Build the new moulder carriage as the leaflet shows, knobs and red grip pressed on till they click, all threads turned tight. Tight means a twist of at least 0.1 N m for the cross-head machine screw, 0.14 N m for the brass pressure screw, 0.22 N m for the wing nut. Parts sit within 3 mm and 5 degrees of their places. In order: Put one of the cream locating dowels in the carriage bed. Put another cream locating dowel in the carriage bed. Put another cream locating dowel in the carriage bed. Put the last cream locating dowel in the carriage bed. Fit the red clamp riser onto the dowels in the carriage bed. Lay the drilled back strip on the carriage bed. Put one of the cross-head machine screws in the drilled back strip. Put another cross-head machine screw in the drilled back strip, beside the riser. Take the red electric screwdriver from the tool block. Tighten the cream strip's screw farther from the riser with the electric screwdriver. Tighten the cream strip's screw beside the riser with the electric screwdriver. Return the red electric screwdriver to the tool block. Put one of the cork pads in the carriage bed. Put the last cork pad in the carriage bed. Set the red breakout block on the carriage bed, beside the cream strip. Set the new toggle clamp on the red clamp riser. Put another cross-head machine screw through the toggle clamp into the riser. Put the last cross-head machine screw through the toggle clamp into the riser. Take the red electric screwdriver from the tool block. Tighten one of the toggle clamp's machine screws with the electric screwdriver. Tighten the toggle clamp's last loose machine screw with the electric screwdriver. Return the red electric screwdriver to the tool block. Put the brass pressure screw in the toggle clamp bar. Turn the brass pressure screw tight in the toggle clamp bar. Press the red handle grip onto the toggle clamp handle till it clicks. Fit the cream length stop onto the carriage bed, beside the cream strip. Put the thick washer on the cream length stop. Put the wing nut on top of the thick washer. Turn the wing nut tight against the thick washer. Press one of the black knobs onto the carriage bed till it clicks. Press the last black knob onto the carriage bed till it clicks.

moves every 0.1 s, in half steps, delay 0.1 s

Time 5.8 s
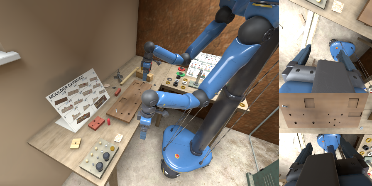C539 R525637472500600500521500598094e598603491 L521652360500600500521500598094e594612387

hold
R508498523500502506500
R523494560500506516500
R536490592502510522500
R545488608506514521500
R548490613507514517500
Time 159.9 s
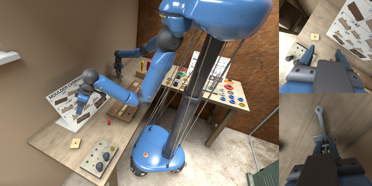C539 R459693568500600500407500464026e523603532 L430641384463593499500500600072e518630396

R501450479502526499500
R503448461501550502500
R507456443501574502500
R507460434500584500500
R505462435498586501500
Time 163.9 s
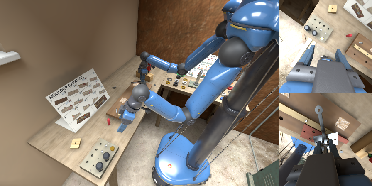C539 R521668508500600500471500596026e597621486 L489641359462593500500500600072e576630371

hold
R501498479500528500500
R501498457500556500500
R501498444500572500500
R499502440500578500500
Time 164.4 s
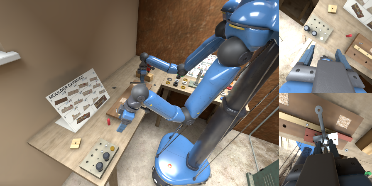C539 R520669503500600500492500600026e597621484 L488641359463593500500500600072e576630371

R497514454500560500500
R497524472500538500500
R501518488500518500500
hold
hold
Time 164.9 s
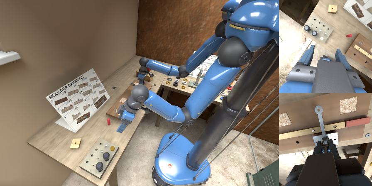C539 R520673493500600500538500592026e599623480 L488641359463593500500500600072e576630371

hold
hold
hold
R504508498
R505516497
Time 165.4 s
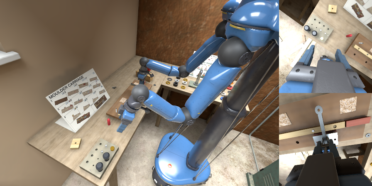C539 R520673493500600500538500592026e599623480 L489641359463593500500500600072e576630371

R505516497
R502510499500498500500
hold
hold
hold
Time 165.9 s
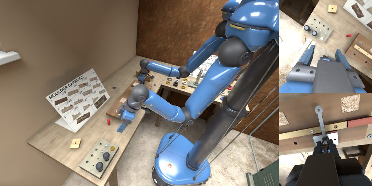C539 R521677493500600500538500593026e600623480 L489641359463593500500500600072e576630371

R500502500500500500512
hold
hold
hold
hold
hold
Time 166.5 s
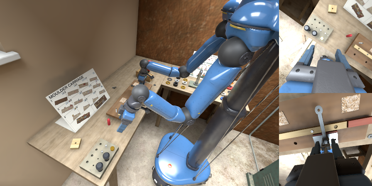C539 R521677493500600500538500593038e600623480 L489641359463593500500500600072e576630371

hold
R502498499
hold
hold
hold
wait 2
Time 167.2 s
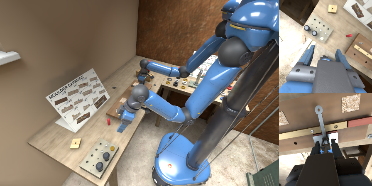C539 R521677493500600500538500593038e600623480 L489641359463593500500500600072e576630371

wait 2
R500464500 L486514494511474495460
R500428500 L470528488520446490460
R498412501500500504500 L460536487522432487460
R500410504501502511500 L457542486523424484466
R519412529506506517500 L456542484523418484500
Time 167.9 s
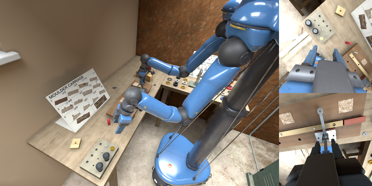C539 R521664493498600500538501593038e599623480 L483647357469595499466490593047e570628370

R542416557511510521500 L456540484521416485500
R559430578513514525500 L459540485517418485500
R568448587513518522500 L459544485515418486500
R575468592512518514500 L460552487511420486500
R581484598510518506500 L462564486508424485500
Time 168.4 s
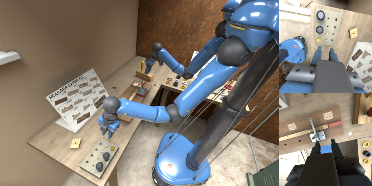C539 R532644508478597511547501588038e611627482 L470659353486599500408487538028e555622367

R584496601509518500500 L467580488507428487500
R587500602506520499500 L472588489504434489500
R587500602502520499500 L479582493500446491500
R589500601502518499500 L486568494500460496500
R589500601504518503500 L494540496501478497500
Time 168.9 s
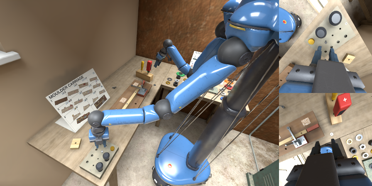C539 R555641535478596520562498579038e622630486 L462681350499600500404499474028e540612364

R586500600504518509500 L499512498500494500500
R575500587505516511500
R559500569506512508500
R533500539504508504500
R511500512
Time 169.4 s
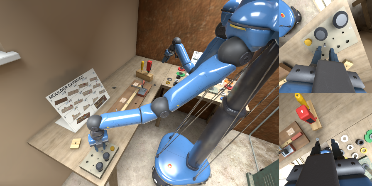C539 R576641560474593526572500569038e629631490 L461686349500600500406500465028e537610363

hold
hold
hold
L501498502
L503496501
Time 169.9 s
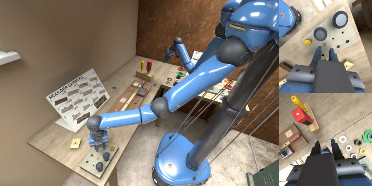C539 R577641561474593527573500568038e629631490 L461686349500600500406500465028e538610363

L504496503
hold
hold
L503514496500498500500
L507528492
